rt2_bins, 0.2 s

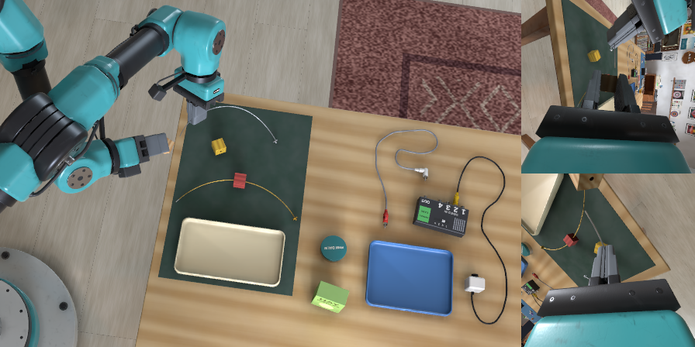R 719 69 838, -22 -40 -89, -45 85 -27, 0. L 618 28 859, 91 10 -41, 41 -45 79, 24. Camera 515 -551 2142, 20 32 -93, 92 -39 6

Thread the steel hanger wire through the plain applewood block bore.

0 128 128 128 128 128 127 251 135 126 128 127 126 128 255
